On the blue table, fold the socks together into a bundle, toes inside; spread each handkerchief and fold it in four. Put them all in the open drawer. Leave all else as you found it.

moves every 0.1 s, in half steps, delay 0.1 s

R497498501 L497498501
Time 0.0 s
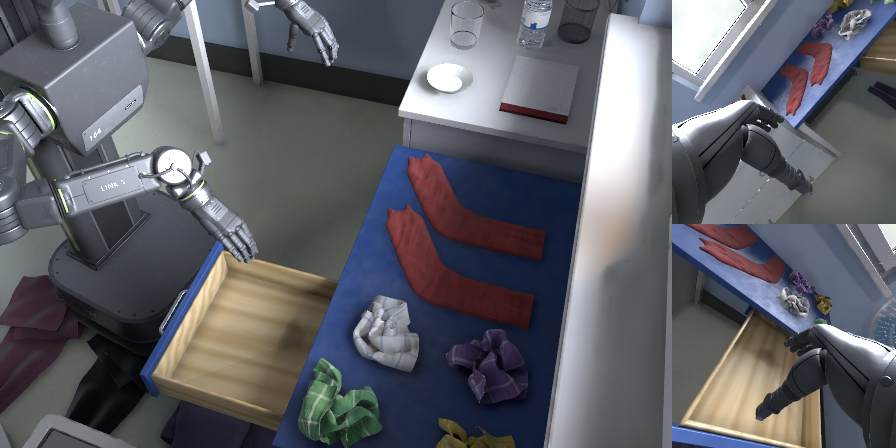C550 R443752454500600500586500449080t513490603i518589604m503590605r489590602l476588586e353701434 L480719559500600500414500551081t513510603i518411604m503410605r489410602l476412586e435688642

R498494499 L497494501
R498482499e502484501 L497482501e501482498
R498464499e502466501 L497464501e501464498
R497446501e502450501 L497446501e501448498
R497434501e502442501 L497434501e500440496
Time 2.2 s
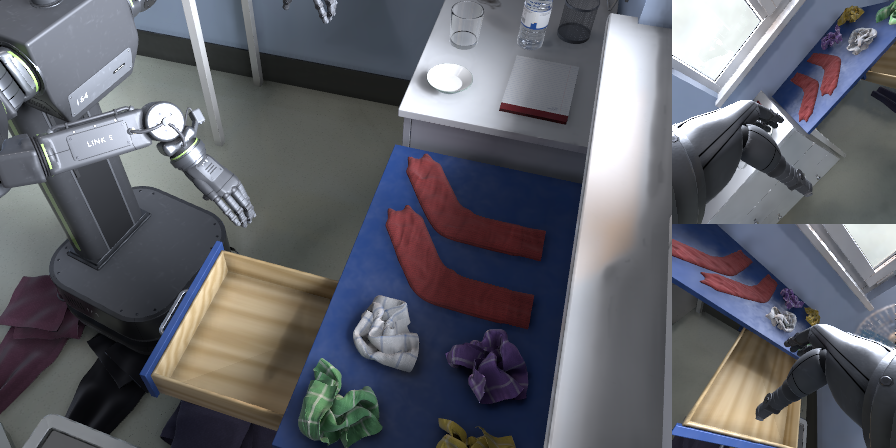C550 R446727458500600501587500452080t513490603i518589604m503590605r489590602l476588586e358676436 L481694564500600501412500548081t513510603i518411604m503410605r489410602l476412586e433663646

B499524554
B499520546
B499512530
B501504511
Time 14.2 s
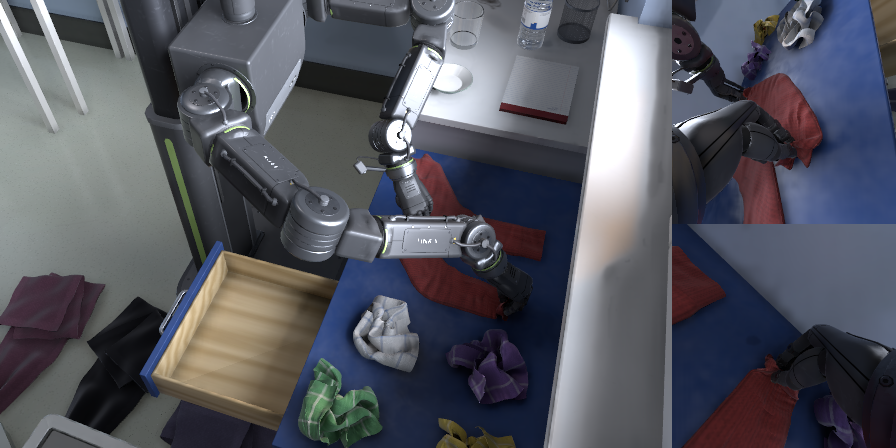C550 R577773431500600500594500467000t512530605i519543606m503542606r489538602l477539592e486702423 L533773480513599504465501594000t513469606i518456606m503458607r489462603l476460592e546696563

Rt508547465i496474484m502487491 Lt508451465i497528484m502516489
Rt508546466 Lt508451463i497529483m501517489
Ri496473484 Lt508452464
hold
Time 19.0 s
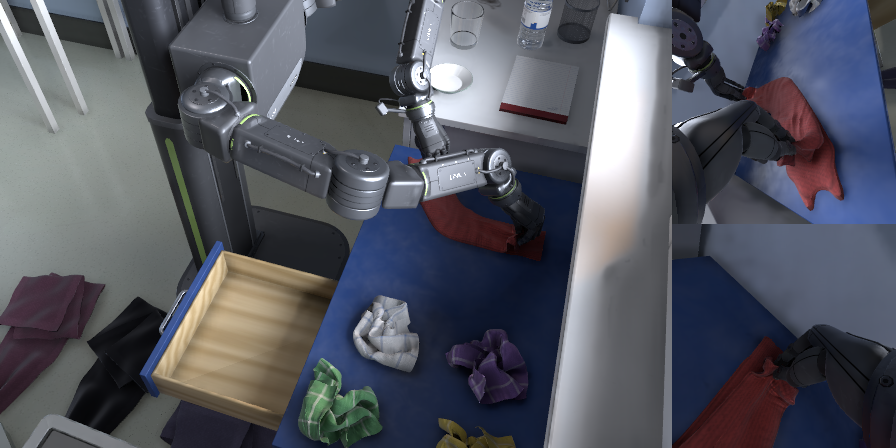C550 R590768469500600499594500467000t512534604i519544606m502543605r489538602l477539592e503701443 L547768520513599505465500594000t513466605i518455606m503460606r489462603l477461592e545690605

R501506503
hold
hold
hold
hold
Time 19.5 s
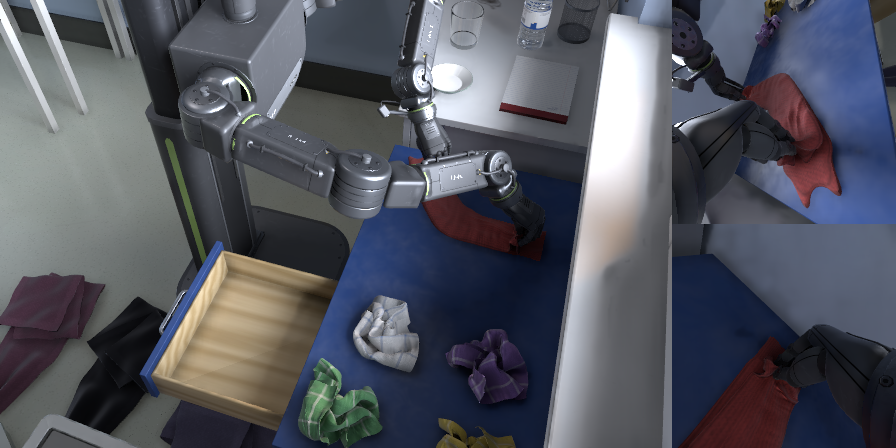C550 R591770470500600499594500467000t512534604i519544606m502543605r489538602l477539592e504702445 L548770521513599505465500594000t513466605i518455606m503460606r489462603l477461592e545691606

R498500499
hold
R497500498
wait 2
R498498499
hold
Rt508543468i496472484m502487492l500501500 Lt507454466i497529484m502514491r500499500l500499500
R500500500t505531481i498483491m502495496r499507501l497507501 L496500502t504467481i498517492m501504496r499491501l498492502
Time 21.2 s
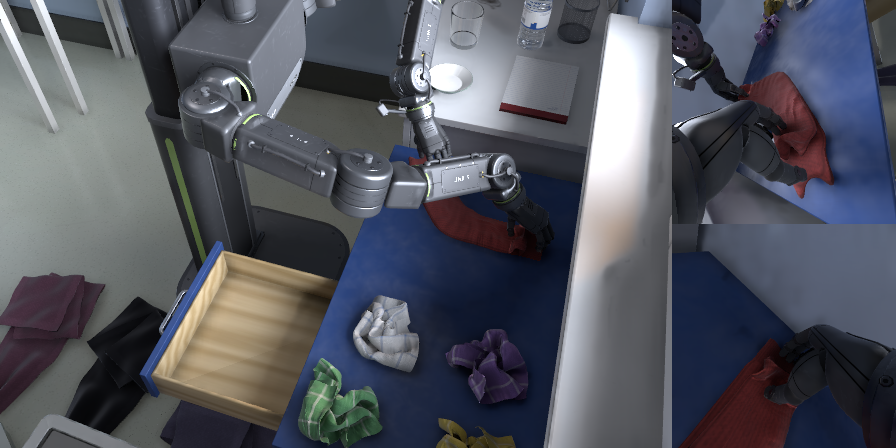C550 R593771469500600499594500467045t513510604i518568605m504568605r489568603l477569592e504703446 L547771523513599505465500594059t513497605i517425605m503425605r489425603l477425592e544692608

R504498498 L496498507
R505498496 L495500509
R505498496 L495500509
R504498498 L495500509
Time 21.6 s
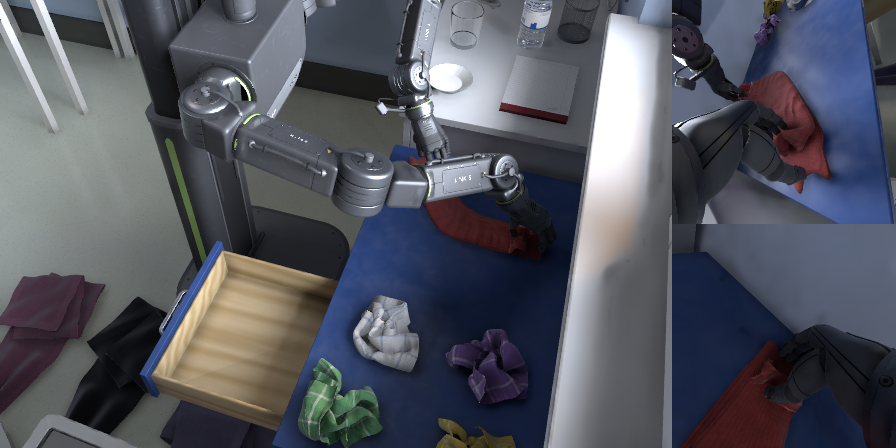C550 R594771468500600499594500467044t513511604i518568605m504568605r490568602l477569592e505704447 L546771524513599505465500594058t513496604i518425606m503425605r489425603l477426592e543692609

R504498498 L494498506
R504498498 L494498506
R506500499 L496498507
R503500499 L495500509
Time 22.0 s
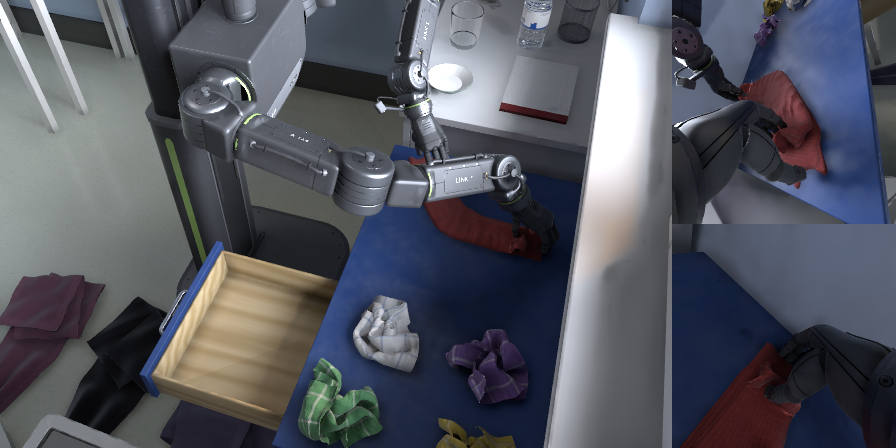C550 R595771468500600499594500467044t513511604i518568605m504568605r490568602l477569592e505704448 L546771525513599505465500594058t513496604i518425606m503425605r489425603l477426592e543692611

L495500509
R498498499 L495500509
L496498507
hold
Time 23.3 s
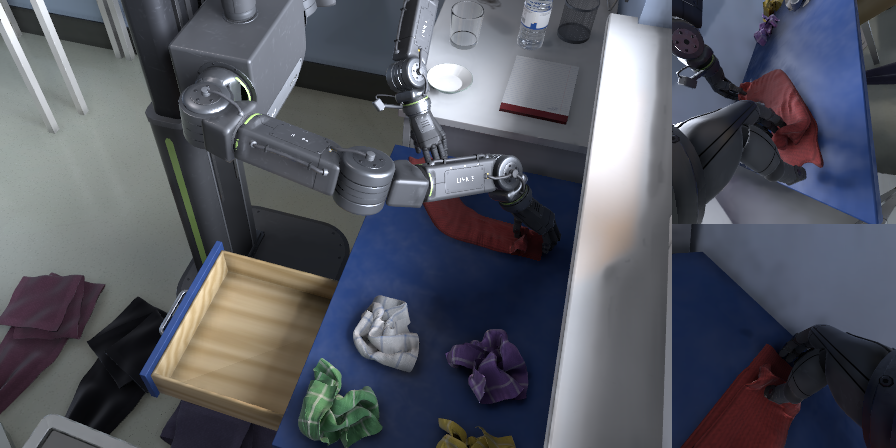C550 R595771468500600499594500467044t513511604i518568605m504568605r490568602l477569592e506704449 L545771527513599505465500594058t513496604i518425606m503425605r489425603l477426592e542692613

R479404480502496501500e481442458 L500498493
R458406462502488501500 L501498491e506492487
R436420447502478501500
R418438435500470500500 L500500493
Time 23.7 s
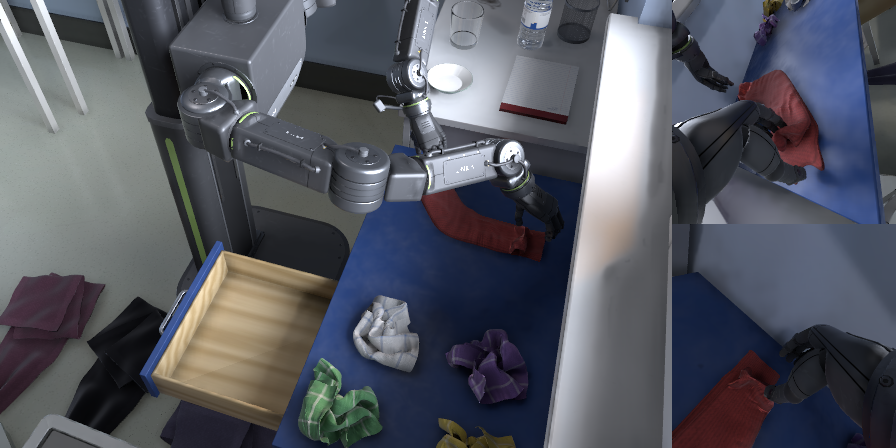C550 R593757465500600500595500469044t513511604i518568605m504568605r490568602l477569592e503696442 L545771526513599505465500594058t513496604i518425606m503425605r489425603l477426592e543692611

R409450430502466501500
R405460430502464501500 L500500496
R405466432502464501500
R405474437500464500500 L499500497
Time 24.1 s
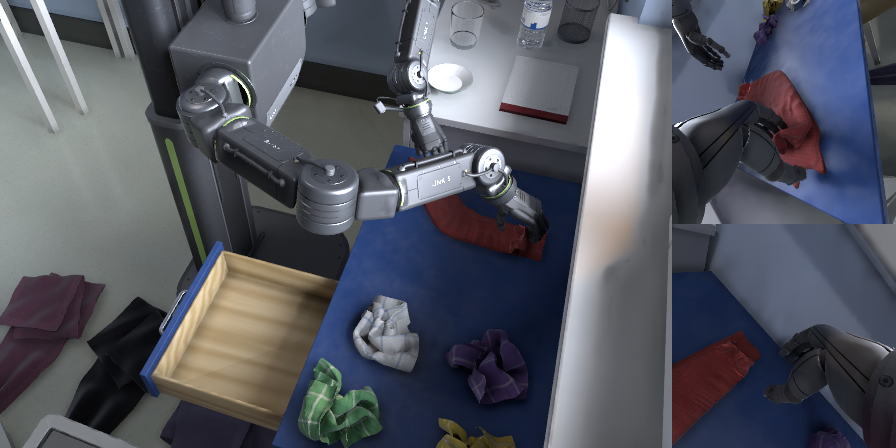C550 R580748455500600500599500486044t513511604i518568605m504568605r490568602l477569592e489690426 L546771525513599505465500594058t513496604i518425606m503425605r489425603l477426592e543692610

R406478440500462500500 L499500497
R405482441499462502500e404498446 L499500497
R405484444501462503500e402496454
R407484450502464501500 L499500497
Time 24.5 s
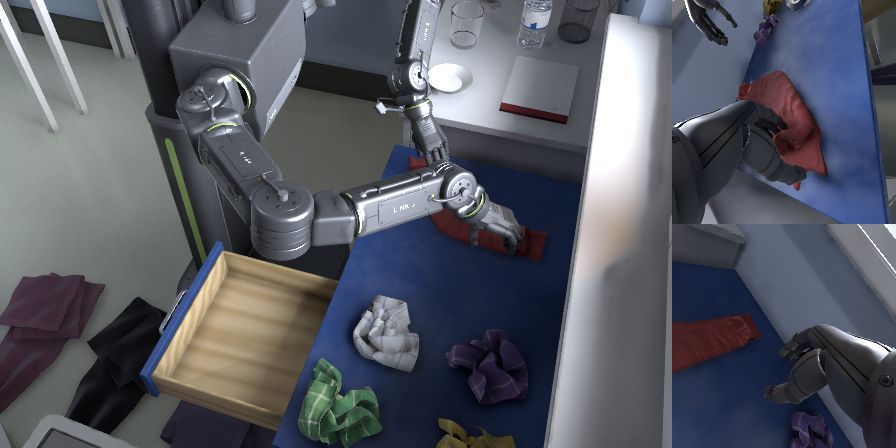C550 R564744444501600500600499507044t513511604i518568605m504568605r490568602l477569592e472689414 L546771524513599505465500594058t513496604i518425606m503425605r489425603l477426592e543692610

R407486452502464501500
R408488455500464500500
R407490457499464502500
R408492459499464502500 L500500500
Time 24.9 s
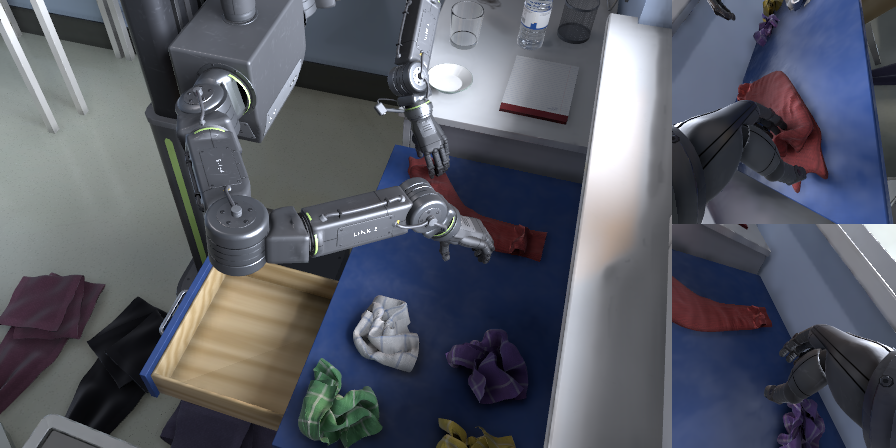C550 R549742436501600500596499527044t513511604i518568605m504568605r490568602l477569592e456690408 L546771524513599505465500594058t513496604i518425606m503425605r489425603l477426592e543692609

R412494464502464501500
R425496473502468501500
R443498479502476501500
R465500488
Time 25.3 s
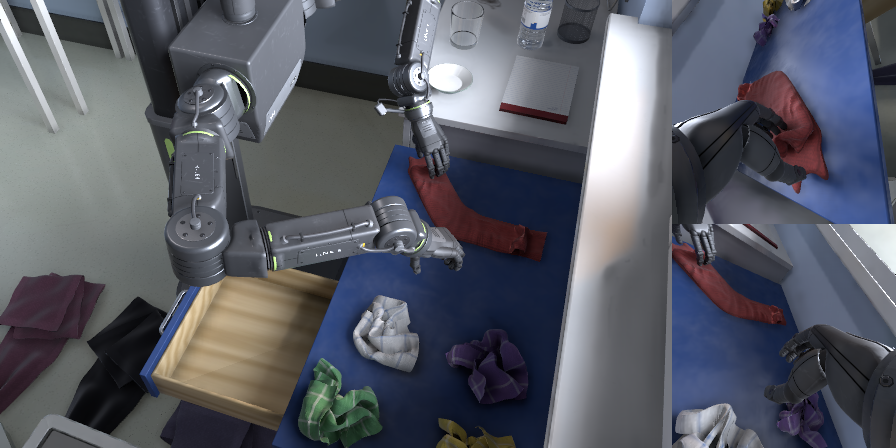C550 R535741430501600500589499545044t513511604i518568605m504568605r490568602l477569592e442692406 L546771524513599505465500594058t513496604i518425606m503425605r489425603l477426592e544692609

R482500496
R493498500
R497498501500498500500
hold
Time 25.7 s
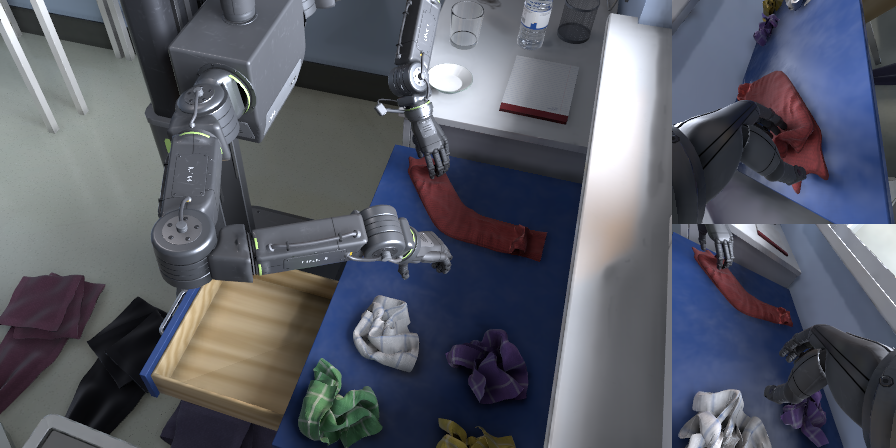C550 R531741428500600500586500550044t513511604i518568605m504568605r490568602l477569592e438693406 L546772524513599505465500594058t513496604i518425606m503425605r489425603l477426592e544692609

hold
hold
hold
L499502502
L499504502
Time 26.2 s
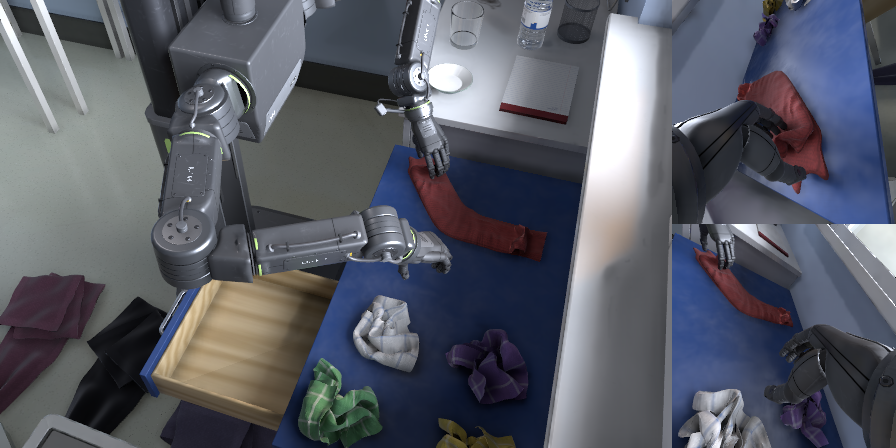C550 R531741428500600501586500551044t513511604i518568605m504568605r490568602l477569592e438693405 L546772524513599505465500594058t513496604i518425606m503425605r489425603l477426592e544692609

L499506502
L499506502
L499506502
hold
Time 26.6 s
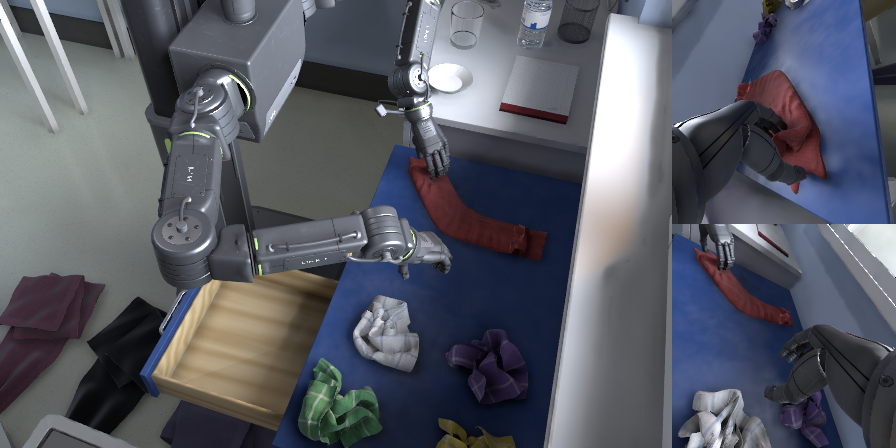C550 R531741428500600501586500551044t513511604i518568605m504568605r490568602l477569592e438693406 L546772524513599505465500594058t513496604i518426606m503425605r489425603l477426592e544693609

L502504501
hold
Lm501500500
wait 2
Lt500494500i500504500m500505500r500504500l500503500
L500504500l500503500
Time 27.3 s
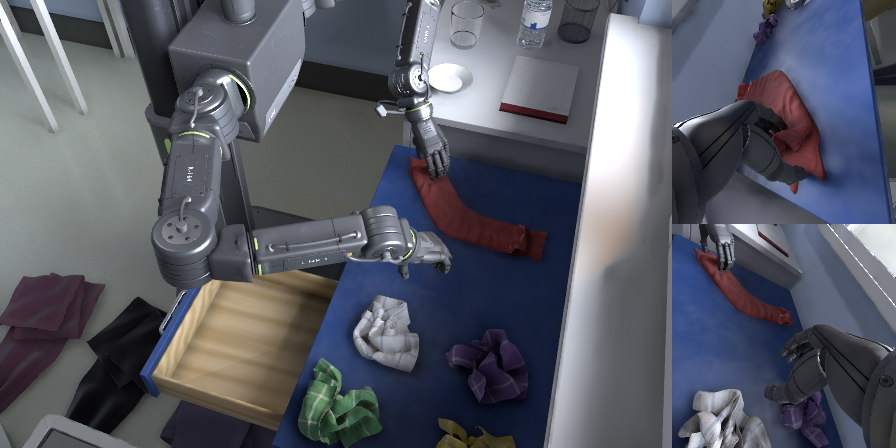C550 R531741428500600501586500551044t513511604i518568605m504568605r490568602l477569592e439693406 L546772524513599504465501594058t513496604i517426605m504425605r489425603l477426592e544693609

L501504498i500505500m500505500r500504500l500502499
L502504497t500495500i500505500m500505500r500504500
L502502497t500495500i500505500m500505500r500505500
L502504497i500505500m500505500r500505500l499502499
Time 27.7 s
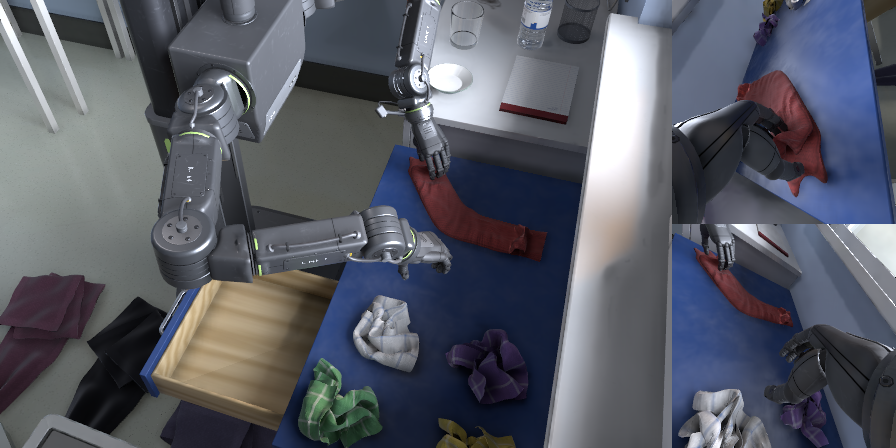C550 R531741428500600501586500551044t513511604i518568605m504568605r490568602l477569592e438693405 L547772523513599504465501594048t513490604i517429605m504430605r489430603l478431592e544693609

L502504497t500496500i500505500m500505500r500505500l499505500
L500504496t500496500i500505500m500505500r500505500l500506500
L500504496i500505500m500505500r500506500l500506500
L502504497t500497500i500505500m500505500r500506499l500506500
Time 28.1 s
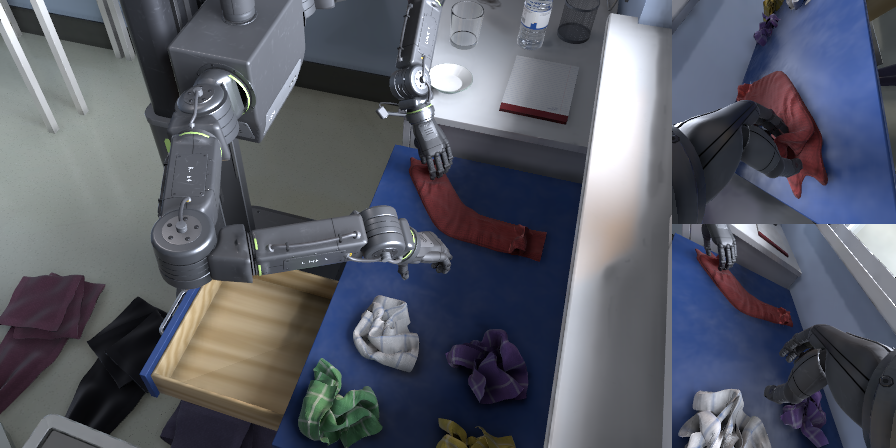C550 R531741428500600501586500551044t513511604i518568605m504568605r490568602l477569592e438693405 L547772522513599504465501594038t513485604i517433605m504436605r489436603l477434592e544693608

L502504497t500496500i500505500m500506500r500506499l500505500
L502504497r500506500l500505500
L502504497t500496500i500504500m500506499l500505500
L502504497t500496500i500504500m500506499r500505500l500505500
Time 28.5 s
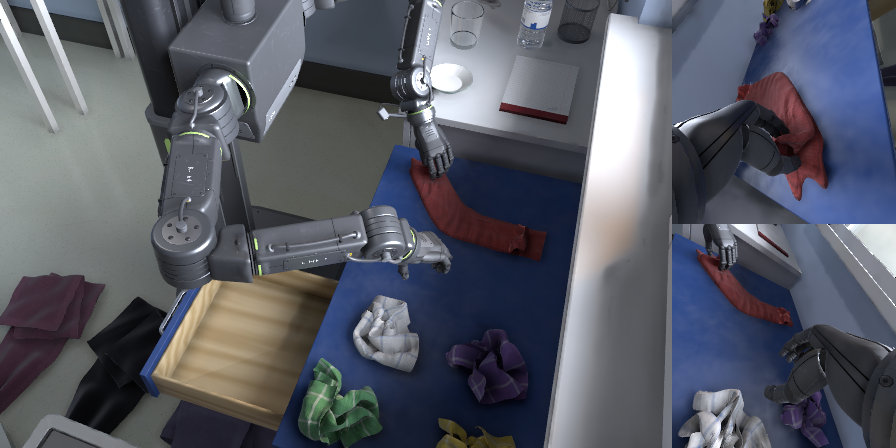C550 R531741428500600501586500551044t513511604i518568605m504568605r490568602l477569592e438693405 L547772521513599504465501594029t513481604i517437605m504441606r489443602l477441592e545693606

L502504497t500496500m500506500r500506500l500505500
L502504497t500496500i500504500m500505500r500506500l500505500
L502504497t500496500m500505500r500505500l500505500
L500504496t500496500i501503501m500505500r500506500l500505500
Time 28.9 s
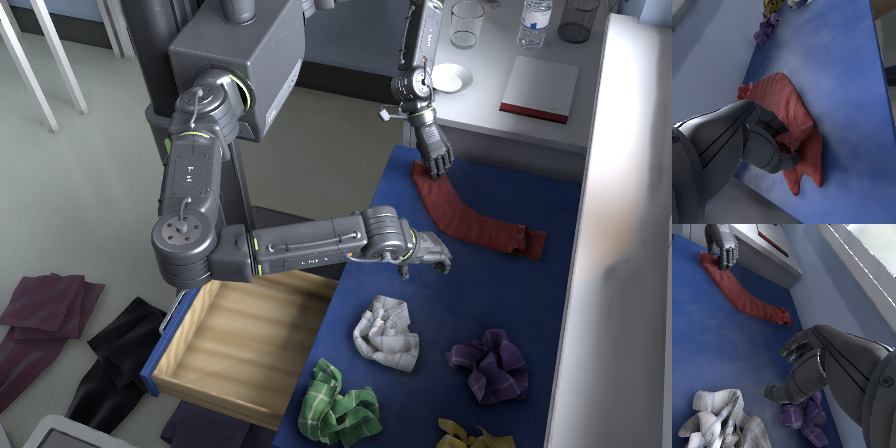C550 R531741428500600501586500551044t513511604i518568605m504568605r490568602l477569592e438693405 L548773520513599504465501594020t513477605i517441605m504447605r489449602l477447592e545693605

Lt500495500i501503501m500505500r500506500l500505500
L499504497t500495500i500503501m500505500r500506500l500505500
L501504498t500495500i500504501m500506500r500506500l500505500
Lt500495500i500505500m500506500r500506500l500505500
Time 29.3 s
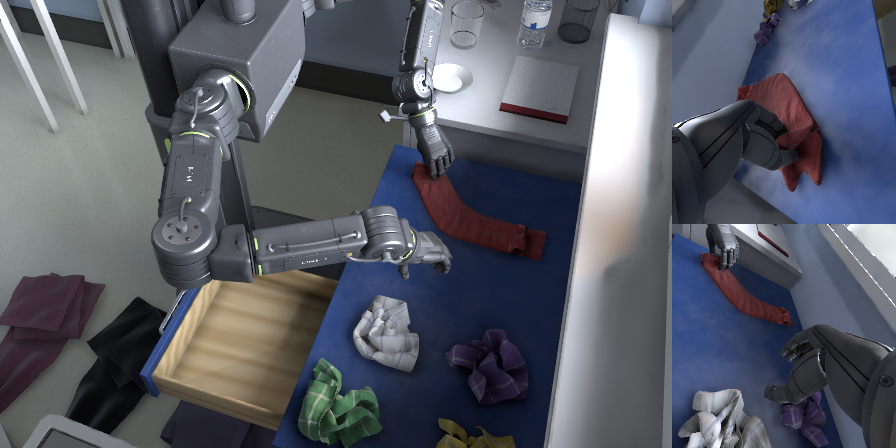C550 R531741428500600501586500551044t513511604i518568605m504568605r490568602l477569592e438693406 L548772519513599504465501594011t513473605i517446605m504452606r489456603l477453592e545693605

Lt500494500i500505500m500506500l500505500
Lt499494499i500506499m500506499l500504500
Lt500493500i500506500m500506499
Lt500492499i500506500
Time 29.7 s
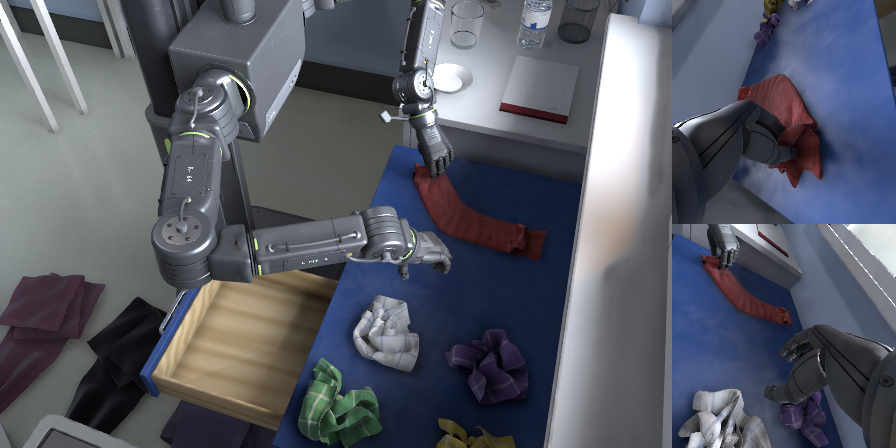C550 R531741428500600501586500551044t513511604i518568605m504568605r490568602l477569592e438693405 L548772518513599504465501594002t513469605i517451606m503457606r489462603l476459592e545693604

Lt500495499i500502500m500503499
Lt502475490i500512495m501509495
Lt505459477i499521489m502514492
Lt508451464i498528484m503517489
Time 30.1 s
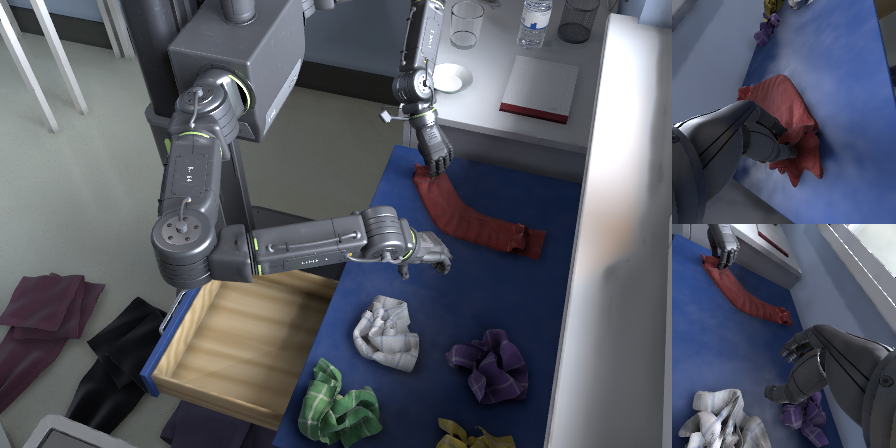C550 R531741428500600501586500551044t513511604i518568605m504568605r490568602l477569592e438693405 L548772518513599504465501594000t513468606i518453606m503458607r489462603l476460592e545693604

Lm503517489
L499500502
L500490500
L502472497
L505452491
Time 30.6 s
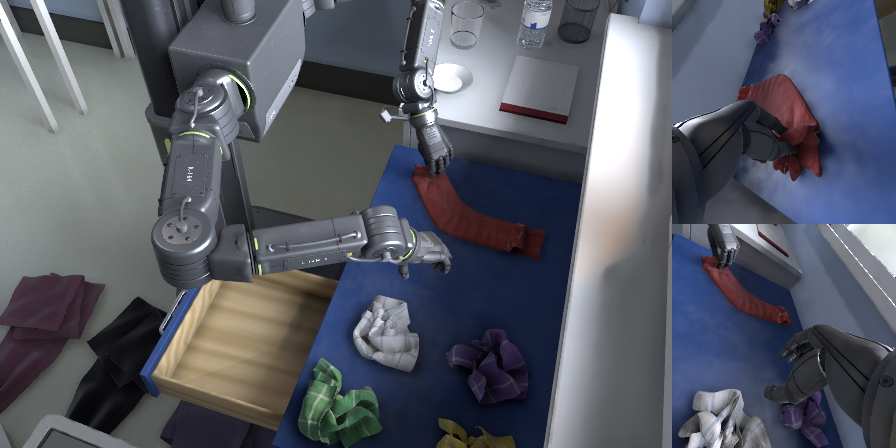C550 R531741428500600501586500551044t513511604i518568605m504568605r490568602l477569592e439693406 L548772519513599505465500594000t514465605i518452606m503460606r489462603l476460592e545692604

L508438486502496501500
L514434478502492501500
L520438472501484503500e502454473
L524448468498476503500e504464467
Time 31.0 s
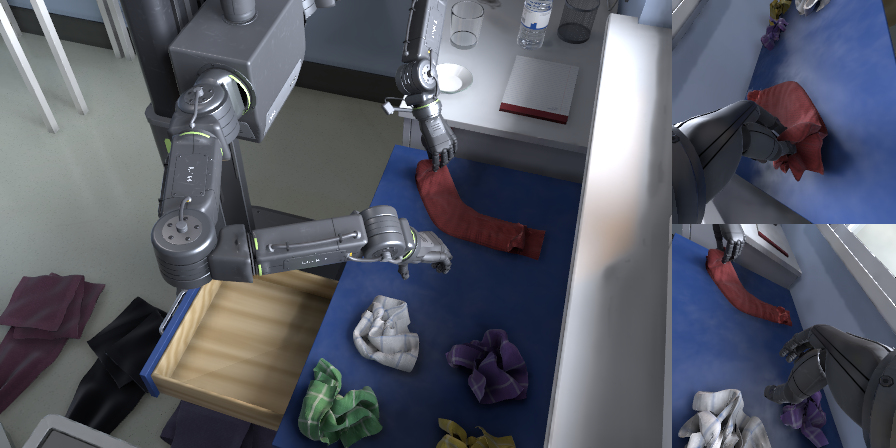C550 R531741428500600501586500551044t513511604i518568605m504568605r490568602l477569592e438693405 L550763516513599505463500593000t514465605i518452606m503461606r489462603l476460592e545686603

L525456466497468505500
L526464465497466505500
L529468461495464504500
L532470456495464504500
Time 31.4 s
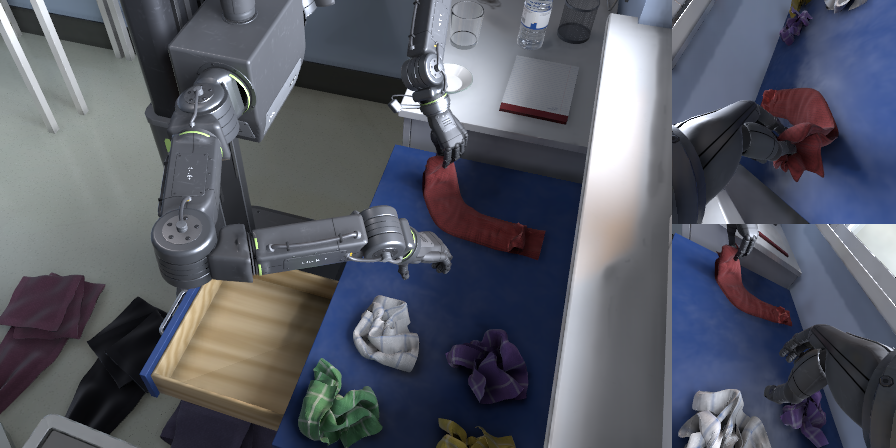C550 R531741428500600501586500551044t513511604i518568605m504568605r490568602l477569592e438693406 L554756511509599506449499586000t514465605i518452606m503461606r489462603l476460592e546681597

L536472449495466504500
L538476446495466504500
L537482448496470502500
L530486455497476501500e502494447
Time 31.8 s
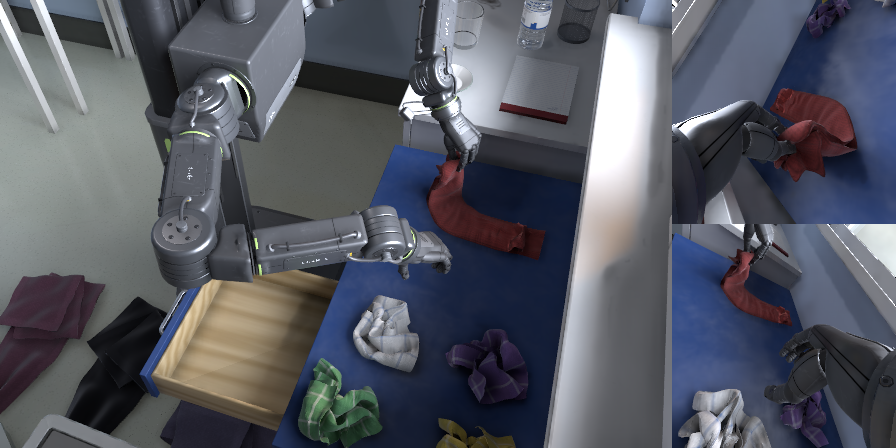C550 R531741428500600501586500551044t513511604i518568605m504568605r490568602l477569592e438693405 L560751503505600505433499574000t514465605i518452606m503461606r489462603l476460592e547680589

L522490469497484501500
L512494484498490499500
hold
hold
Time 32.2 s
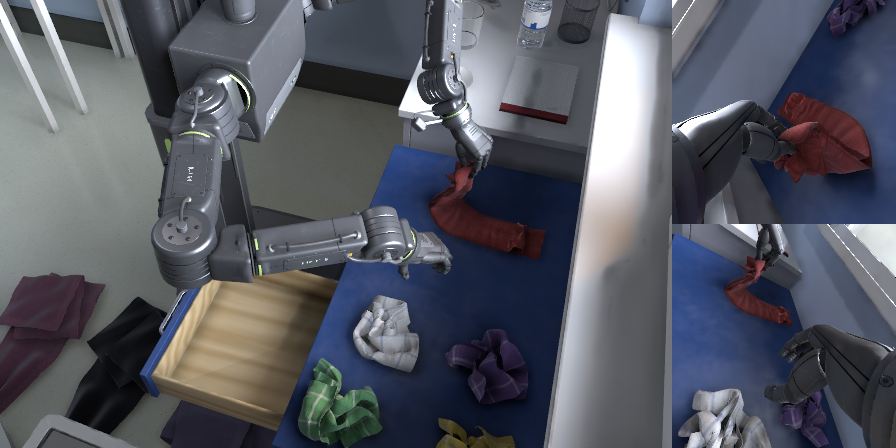C550 R531741428500600501586500551044t513511604i518568605m504568605r490568602l477569592e438693405 L564750496503600505425499566000t514464605i518452606m503461605r489462603l476460592e547680582

hold
hold
hold
hold
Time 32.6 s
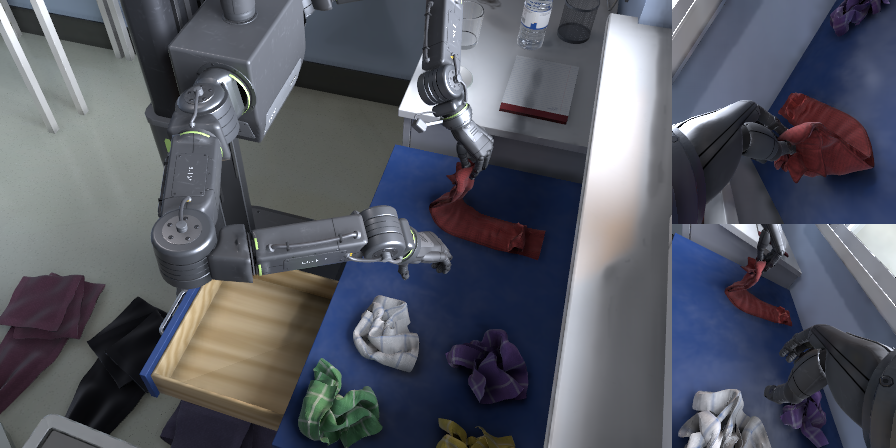C550 R531741428500600501586500551044t513511604i518568605m504568605r490568602l477569592e438693405 L564750496504600504425500566000t514464605i519452606m503461605r489462603l476460592e547680581

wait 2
L499498502
L500498500499498502500
L504498490499494502500
L508502479496488502500
L515504467495480504500
L519508458492474505500
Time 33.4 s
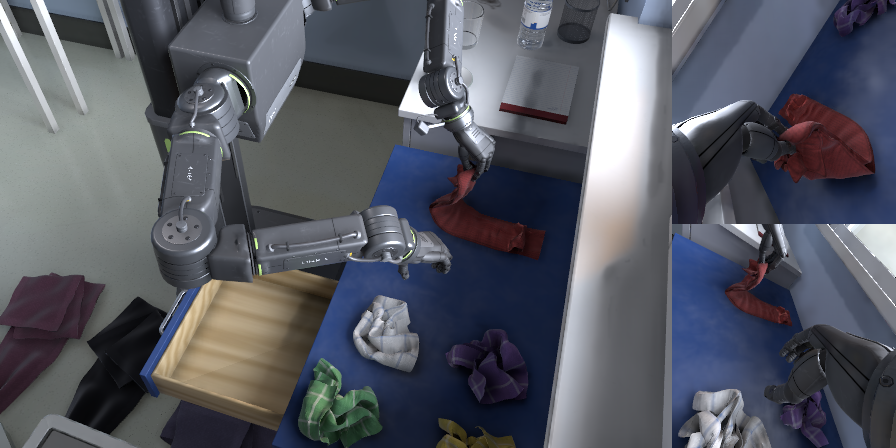C550 R531741428500600501586500551044t513511604i518568605m504568605r490568602l477569592e438693405 L565750494503600504422500563000t514464605i519452606m503461605r489462603l476460592e547680580

L522512453493472503500
L522516453494470501500
L522518453497470501500
L520524456497470501500
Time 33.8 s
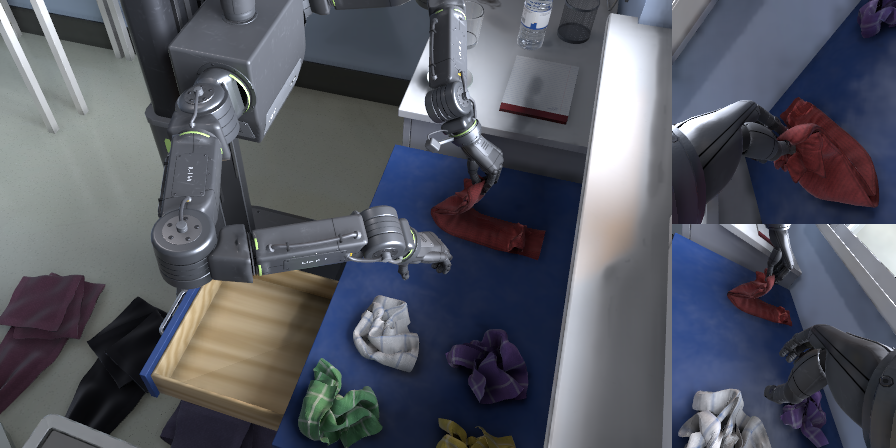C550 R531741428500600501586500551044t513511604i518568605m504568605r490568602l477569592e438693405 L569752486500600501413500550000t514464605i519452606m503461605r489462603l476460592e547683571

L519530458498472499500
L519536462498474499500
L517540466498476499500e485532441
L516544470500480500500
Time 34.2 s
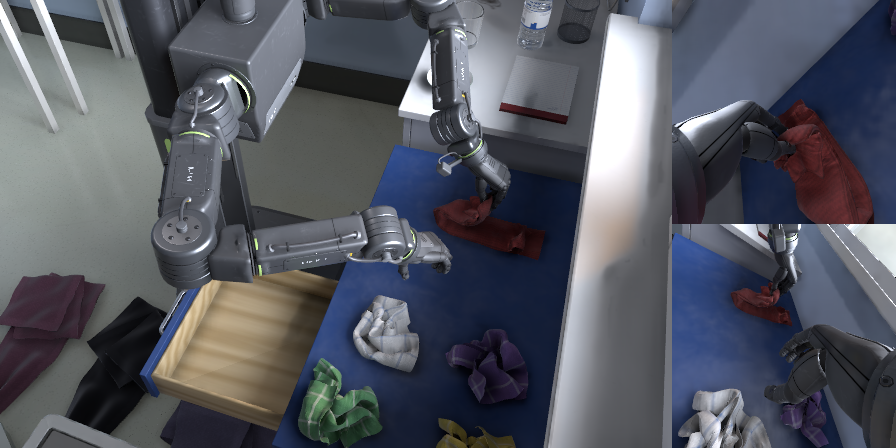C550 R531741428500600501586500551044t513511604i518568605m504568605r490568602l477569592e438693405 L572757479499600500406499535000t514464605i519452606m503461605r489462603l476460592e545688561

L514548473500484500500
L513546480501488498500
L508540486499492497500
L505530491498494499500
